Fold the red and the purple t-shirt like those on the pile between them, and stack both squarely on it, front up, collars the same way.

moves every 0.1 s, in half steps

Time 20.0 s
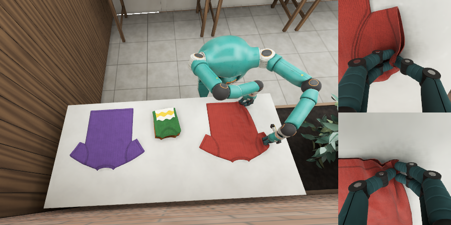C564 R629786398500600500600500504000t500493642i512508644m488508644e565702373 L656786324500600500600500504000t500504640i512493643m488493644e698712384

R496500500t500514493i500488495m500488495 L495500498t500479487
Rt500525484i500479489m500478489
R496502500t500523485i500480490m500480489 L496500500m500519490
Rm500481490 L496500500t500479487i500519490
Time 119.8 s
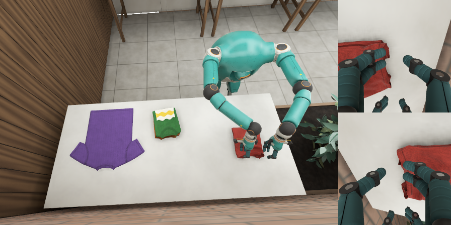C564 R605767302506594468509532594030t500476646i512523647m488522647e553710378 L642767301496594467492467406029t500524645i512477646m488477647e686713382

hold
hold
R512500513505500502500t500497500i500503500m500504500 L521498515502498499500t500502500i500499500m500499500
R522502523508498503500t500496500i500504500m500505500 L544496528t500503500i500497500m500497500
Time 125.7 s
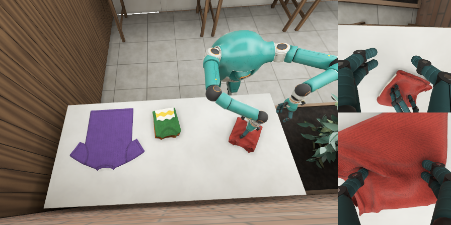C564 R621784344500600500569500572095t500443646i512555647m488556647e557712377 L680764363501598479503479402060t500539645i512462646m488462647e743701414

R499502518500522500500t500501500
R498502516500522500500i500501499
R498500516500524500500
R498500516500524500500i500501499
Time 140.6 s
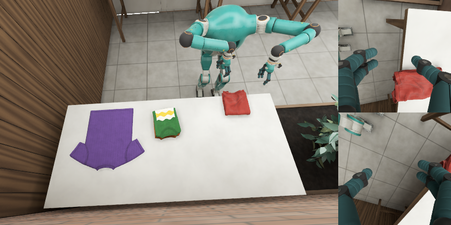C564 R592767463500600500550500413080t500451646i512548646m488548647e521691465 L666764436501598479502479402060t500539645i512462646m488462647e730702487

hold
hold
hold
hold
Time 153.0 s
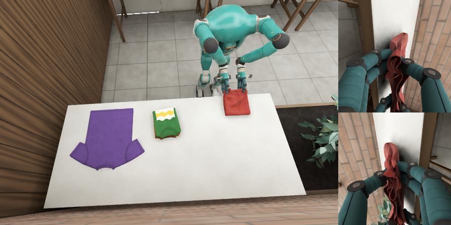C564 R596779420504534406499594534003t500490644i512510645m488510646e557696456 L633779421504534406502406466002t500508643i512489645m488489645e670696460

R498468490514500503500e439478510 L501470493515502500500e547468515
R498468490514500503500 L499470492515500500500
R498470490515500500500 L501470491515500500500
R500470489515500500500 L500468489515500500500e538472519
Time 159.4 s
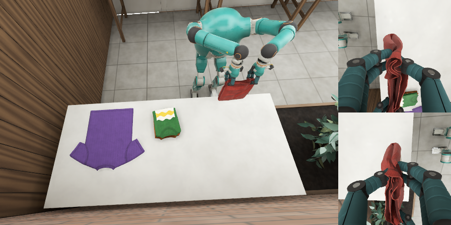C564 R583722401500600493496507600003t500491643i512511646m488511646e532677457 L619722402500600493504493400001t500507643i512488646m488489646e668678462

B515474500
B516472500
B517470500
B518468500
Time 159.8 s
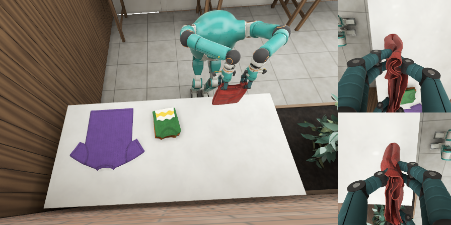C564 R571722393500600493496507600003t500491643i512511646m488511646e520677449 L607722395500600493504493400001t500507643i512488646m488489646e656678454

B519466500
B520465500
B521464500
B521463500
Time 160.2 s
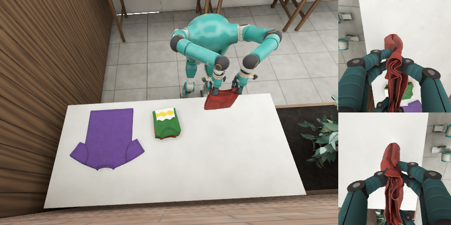C564 R556722384500600493496507600003t500491643i512511646m488511646e505677440 L592722385500600493504493400001t500507643i512488646m488489646e641678445

B521462500
B522462500
B522461500
B522461500
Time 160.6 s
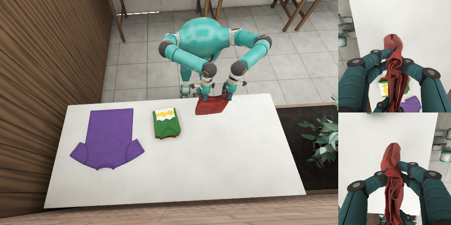C564 R540722374500600493496507600003t500491643i512511646m488511646e488677430 L576722375500600493504493400001t500507643i512488646m488489646e624678435

B523460500
B523460500
B523460500
B522461500
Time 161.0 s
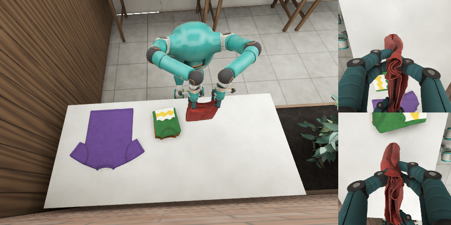C564 R525722364500600493496507600003t500491643i512511646m488511646e471677419 L561722366500600493504493400001t500507643i512488646m488489646e607678424

B522461500
B522461500
B522462500
B521463500
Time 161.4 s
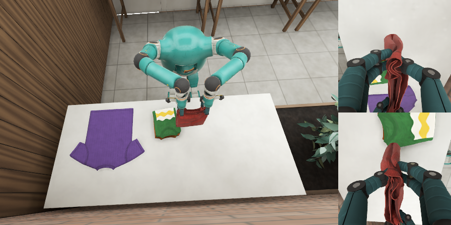C564 R506722352500600493496507600003t500491643i512511646m488511646e455677408 L542722354500600493504493400001t500507643i512488646m488489646e591678413

B520464500
B519465500
B519467500
B518468500
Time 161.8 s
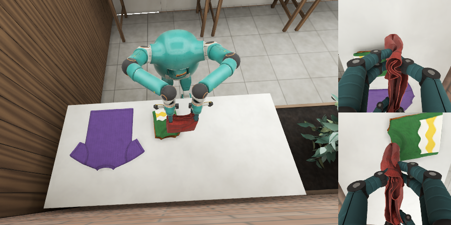C564 R491722343500600493496507600003t500491643i512511646m488511646e440677399 L527722345500600493504493400001t500507643i512488646m488489646e576678404

B517470500
B516472500
B515473500
B514475500
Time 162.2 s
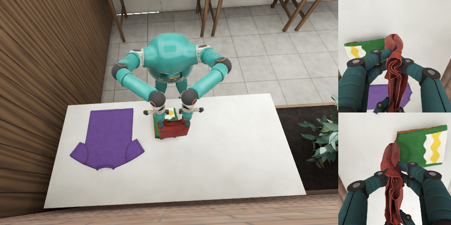C564 R479722336500600493496507600003t500491643i512511646m488511646e427677392 L515722337500600493504493400001t500507643i512488646m488489646e563678396

B513477500
B512479500
B511482500
B509484500
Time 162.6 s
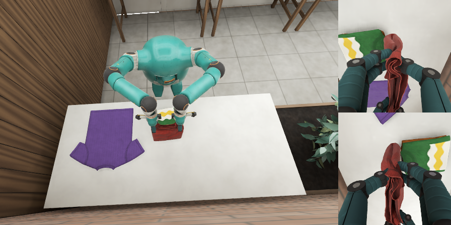C564 R469722330500600493496507600003t500491643i512511646m488511646e418677386 L506722331500600493504493400001t500507643i512488646m488489646e554678391

B508486500
B507489500
B505491500
B503494500
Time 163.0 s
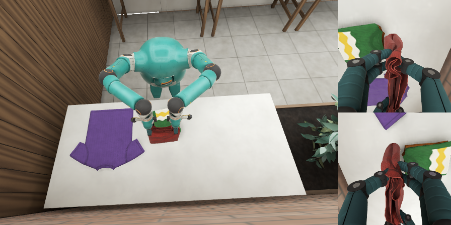C564 R464722326500600493496507600003t500491643i512511646m488511646e413677383 L501722328500600493504493400001t500507643i512488646m488489646e549678388

B502496500
hold
hold
hold
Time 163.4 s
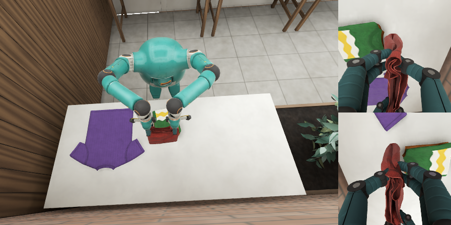C564 R463722326500600493496507600003t500491643i512511646m488511646e412677382 L500722327500600493504493400001t500507643i512488646m488489646e548678387

hold
hold
hold
R499500509 L499500509
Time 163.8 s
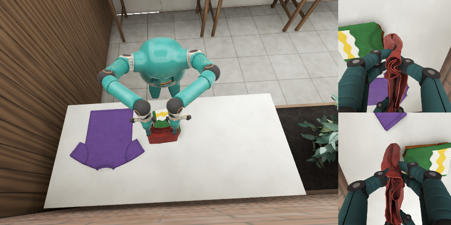C564 R464722326500600493496507600003t500491643i512511646m488511646e412677382 L500722328500600493504493400001t500507643i512488646m488489646e548678387

R500500517 L499502520
R498500522500498500500 L500500526500498500500
R499502524 L500502526
R499502524 L499502529
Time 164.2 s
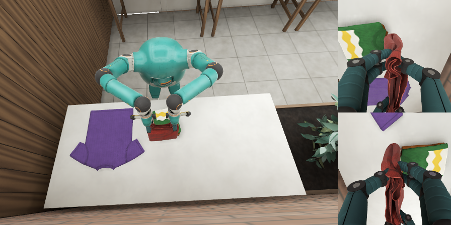C564 R464723331500600493495507600003t500491643i512511646m488511646e409676383 L500723333500600493505493400001t500507643i512488646m488489646e552677389

R498502527500498500500 L499502530502498499500
R498502531 L498502533
R498502533502498499500e483490511 L498502538503498501500e519488514
R498502533502498499500e484488513 L501502539501498502500
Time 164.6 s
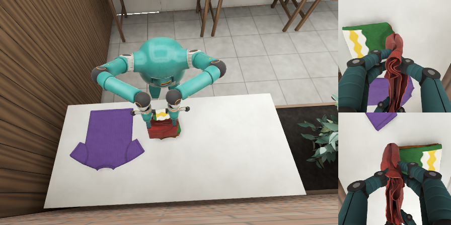C564 R463723338501600493493507600003t500491643i512511646m488511646e405674385 L499723341500600493507493400001t500507643i512488646m488489646e556675391

R499502535e483492511 L501502539500498500500
R498502538501498502500e478502505 L499504539502498499500
R498502538503496501500e478508500 L498502542502496499500e520500507
R498502538e477506503 L498502544e523508504
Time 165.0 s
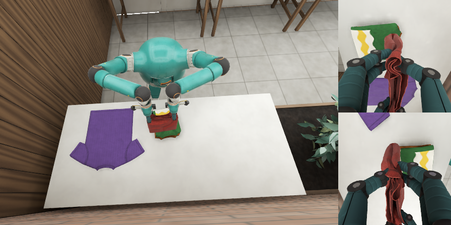C564 R463724346500600494491506599003t500491643i512511646m488511646e400674387 L499724350501600493509493401001t500507643i512488646m488489646e560673394

R499504539502498499500e481500508 L500504543503498501500
R497502540500496500500 L500502543503498501500
R498502542e483502505 L498502544e517502506
R499502541502498499500e482510499 L496502545502498499500e518508501
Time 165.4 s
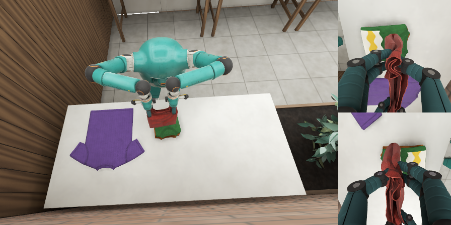C564 R463724356501600494489506599003t500491643i512511646m488511646e396674388 L499724359500600494510494401001t500507643i512488646m488489646e565674395

R499504539 L498504544502496499500
R498502538503498501500 L500504543
R497502540501496502500 L499502546503498501500
R499502539 L498504544503496501500e512504504
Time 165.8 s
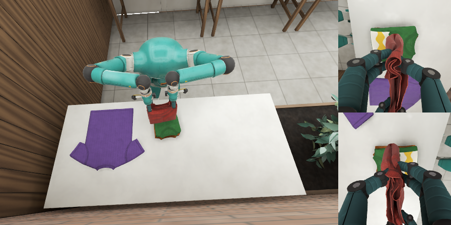C564 R462725364500600495487505599003t500491643i512511646m488511646e393674389 L498725369500600495513495401001t500507643i512488646m488489646e568674397

R498502538502498499500e488504503 L499504541e512510497
R500502537502498499500e488512496 L501504539502498499500
R499504535502498499500 L499502539
R497504536 L499502539500498500500
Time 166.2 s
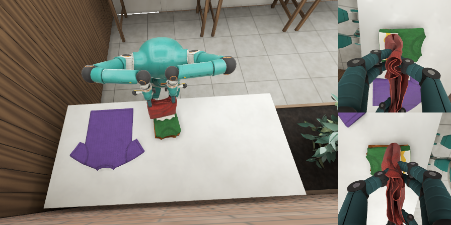C564 R462726372501600495486505599003t500491643i512511646m488511646e390676390 L498726378501600495514495401001t500507643i512488646m488489646e570675397

R499502535502496499500 L498502538501498502500
R499502530 L499502535503498501500e504502500
R499502529501498502500 L500502532502498499500e504510494
R498502527 L500502528502498499500
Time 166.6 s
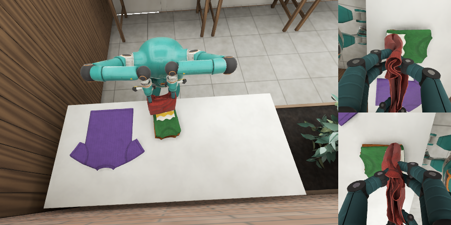C564 R462726379500600496484504599003t500491643i512511646m488511646e389675391 L498726385501600496516496401001t500507643i512488646m488489646e571676398

R499502524502498499500e495506498 L500502526502498499500
R498500522502498499500e494508496 L500502526
R499502518e498508494 L500502522500498500500
R500500511e500506496 L501500513
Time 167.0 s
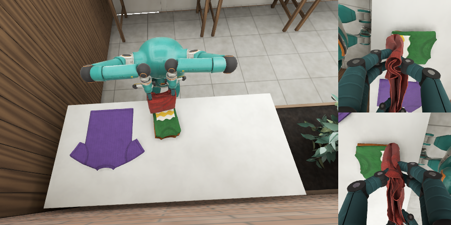C564 R462727384501600496483504599003t500491643i512511646m488511646e388676390 L498727390501600496517496402001t500507643i512488646m488489646e571675398

hold
hold
hold
hold
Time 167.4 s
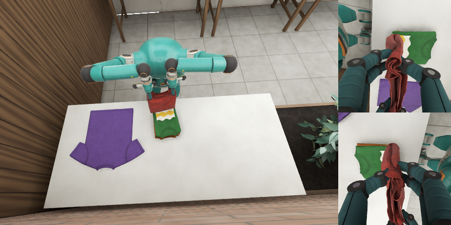C564 R462726384500600497483503599003t500491643i512511646m488511646e388676390 L498727390501600496517496402001t500507643i512488646m488489646e571675399

hold
hold
hold
hold
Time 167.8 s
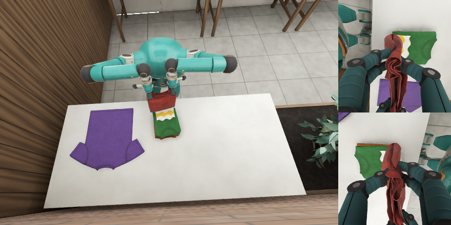C564 R462726384500600497483503599003t500491643i512511646m488511646e388676390 L498727390501600496517496402001t500507643i512488646m488489646e571675399

hold
hold
hold
R500502500 L500502500
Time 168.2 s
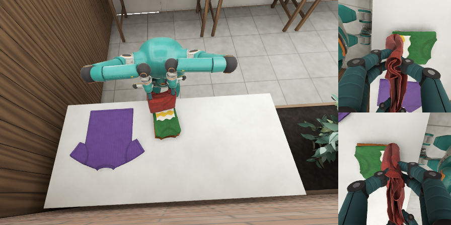C564 R462726384500600497483503599003t500491643i512511646m488511646e388676390 L498727390501600496517496402001t500507643i512488646m488489646e571675399

R500506500504500500500 L502506499504502500500
R500512500509502501500 L501510497510502503500
R501514497512502502500 L502512495512502502500
R503512497512502502500 L504514494512502502500
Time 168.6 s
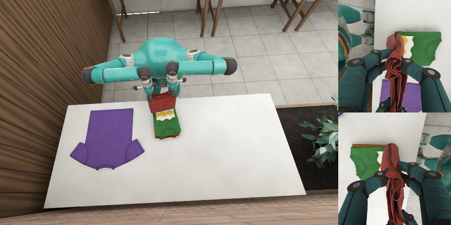C564 R462729384500600503484497599003t500491643i512511646m488511646e389678389 L498729390500600503515503401001t500507643i512488646m488489646e572677397

R501512497512504502500 L505514496512504502500
R501512497512504502500 L503512497512504502500
R501512497512502502500 L502510495511502500500
R502512499512502502500 L503510492511502500500
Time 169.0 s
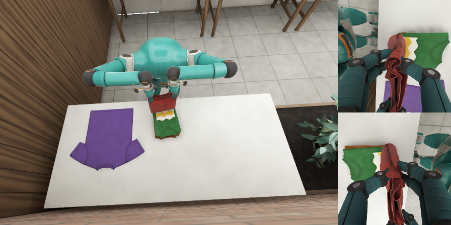C564 R462732384498599512487488598003t500491643i512511646m488511646e390680386 L498731389499599511513511402001t500507643i512488646m488489646e573680395

R502510499510502503500 L503510492510502503500
R501510497509502501500 L503510492510502503500
R501510493509502501500 L503510490509502501500t500489495m500512495
R502510488509500501500 L504510488508500499500
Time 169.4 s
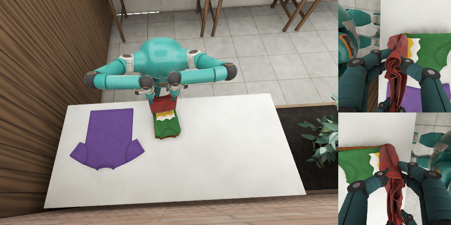C564 R463733383498598518488482598002t500491643i512511646m488511647e391682384 L499733387498598518512518402001t500507643i512488646m488489646e573683393

R502508484507498501500 L504508483507498501500
R504508477507496501500e511506491 L504506479507498501500
R504506473507496501500 L504506477506498500500
R503508471507498501500 L503508475506496500500
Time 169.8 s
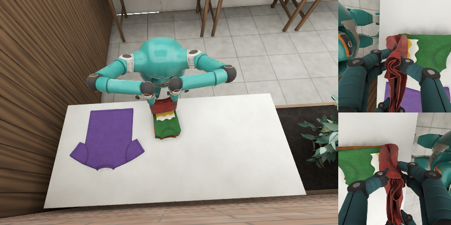C564 R464735378497597523486476596002t500491643i512511646m488511647e394684382 L500735383497597523513523404001t500507643i512488646m488489646e573686391

R503510471507498501500 L505510474507496501500
R505510470506498500500 L505510474507498501500e498508494
R505510470506498500500 L505510474506500500500
R503512471507500501500 L504512473504500500500
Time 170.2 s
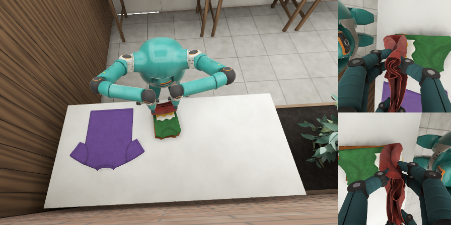C564 R465737371496596529485471594002t500491643i512511646m488511647e397688379 L501737377496596529515529405001t500507643i512488646m488489646e572688389

R503514471507500501500 L506516472505498502500
R505516470505498502500 L508516471507498501500
R506518467505498502500e523512488 L507518469507500501500
R506520467507500501500e521514489 L504520468507500501500
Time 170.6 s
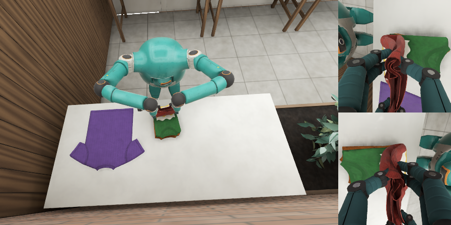C564 R466741364494594534485466593002t500491643i512511646m488511647e402691376 L502741371494594534515534407001t500507643i512488646m488489646e571692387

R505520470507500501500e523514488 L507520469507498501500
R505522470507500501500 L507520469506498500500
R505522470507500501500 L506522472506500500500
R504522473507498501500 L504522473507500501500
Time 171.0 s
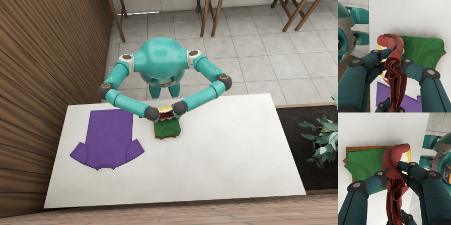C564 R467745359494592538485461591002t500491643i512511646m488511647e407695373 L503745365494592538515539409001t500507643i512488646m488489646e568696384

R505522474506498500500 L506522472
R505524474504500500500 L505522474504500500500e491510493
R503524475503500501500 L505524476
R504526477503500501500 L505524474503500501500
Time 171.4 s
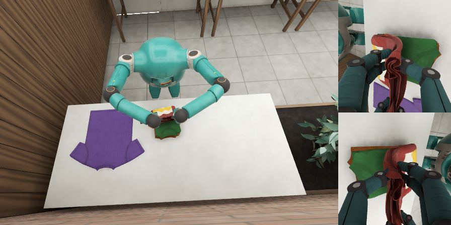C564 R468751352493590542484457589002t500491643i512511646m488511647e412700371 L504751359493591542515543411001t500507643i512488646m488489646e566699382

R504528477503500501500 L505528476503500501500
R504526477503500501500 L504528477504500500500
R504526479504500500500 L504526479
R503526480504500500500 L504526479502500499500
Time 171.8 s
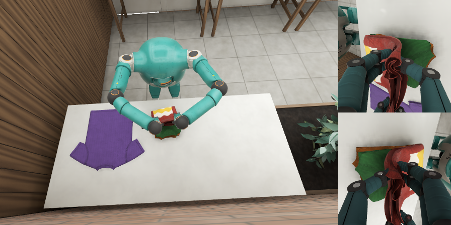C564 R469757347492589545485455588002t500491643i512511646m488511647e417704369 L505757354492589544515545412001t500507643i512488646m488489646e564704380

R501526482503500501500 L503526481503500501500
R502528484503500501500 L502526484504500500500
R502526484e518512497 L502526484
R503524486e518510497 L503524486
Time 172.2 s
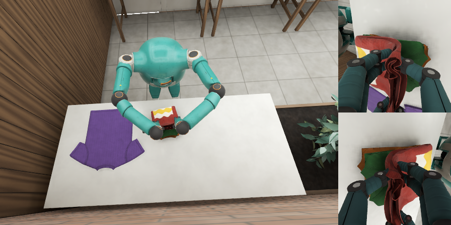C564 R469762344492588546485453587002t500491643i512511646m488511647e421708369 L505762350492588547515547413001t500507643i512488646m488489646e561708378

R502522488e512510497 L504522488
R502524488 L504524488
R502522488 L502524488e491508495
R502522488 L502522488e492504497
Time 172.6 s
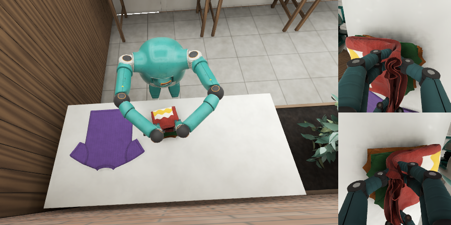C564 R470767341492588546485453587002t500491643i512511646m488511647e424711368 L506767348492588547515547413001t500507643i512488646m488489646e560711377

R501522491 L502520488
R501524491 L503522490
R501522491 L501522493
R501520493 L502520495
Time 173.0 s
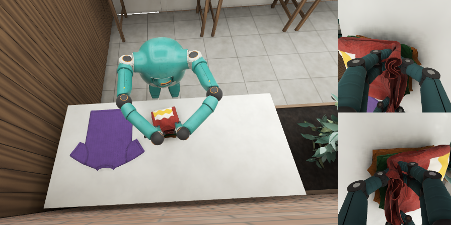C564 R470772339492588546485453587003t500491643i512511646m488511647e426715368 L506772346492588547515547413001t500507643i512488646m488489646e558713376

R501512497 L502514495
L501506497
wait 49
Rt500509497i500491497m500489496 L500500500t500492496i500509496m500510496
Rt500501500i500498499m500497498 Lt500501500i500503499m500503499
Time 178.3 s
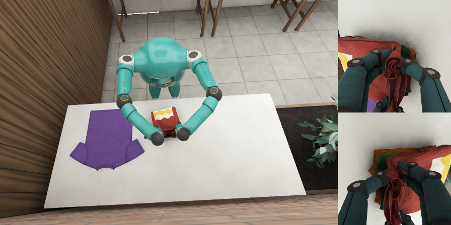C564 R470773339492588546485453587003t500491643i512511646m488511647e426715368 L506773345492588546515547413001t500507643i512488646m488489646e558714376

Rt500494502i500504500m500503499 Lt500508502i500497500m500497500
R499502498t500493502i500505501m500504500 Lt500509503i500496501m500495501
Rt500493502i500504501m500504500 Lt500508502i500496501m500495501
R500500500t500493501i500504500m500505500 Lt500506501i500497501m500496501
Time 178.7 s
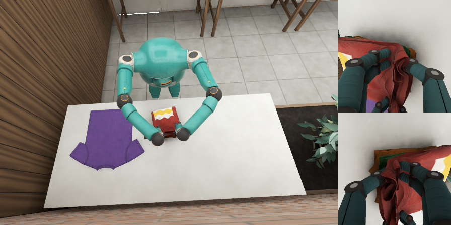C564 R470773339492588546485453587015t500483645i512515647m488515646e426716368 L506773345492588546515547413015t500517646i512485647m488485647e558714376

Rt500496500i500503500m500505500 Li500497500m500496500
Rm500503500
Rm500501500 L499500498m500499500
Rt500498500i500503500m500502500 Lt500503500i500497500m500498500
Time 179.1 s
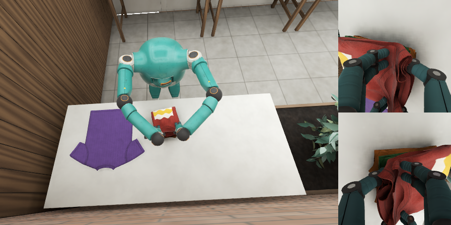C564 R470773339492588546485453587021t500480645i512518647m488519646e426716368 L506773345492588546515547413019t500519646i512483646m488482647e558714376

Lt500504500i500497500m500498500
L500500500t500504500m500498500
R501500497 Lt500504500
Rt500497500i500503500m500503500 Lt500505500i500497500m500497500
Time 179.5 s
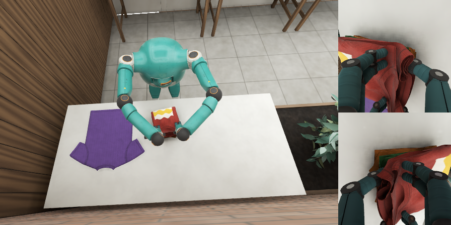C564 R470773339492589546485453587025t500478645i512520647m488520646e427716368 L506773345492588546515547413025t500522645i512480646m488480647e558714376

Lt500505500i500497500m500497500
L501500497t500505500
hold
Rt500498500i500501500 Lt500503501i500499500m500499500
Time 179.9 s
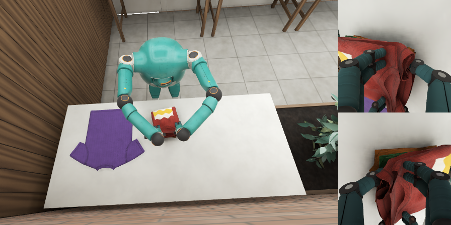C564 R470773339492589546485453587029t500476645i512523647m488523646e427716368 L506773345492588546515547413031t500526645i512477647m488477647e558714376

R501500497 L499500498497500499500
R500498496496500500500i500501500m500501500 L500500496494500500500i500499500m500499500
R501498491493500499500t500498501 L501500493493500499500
R501498487493500499500i500501500 L502500488493500499500t500499500i500499500m500499500
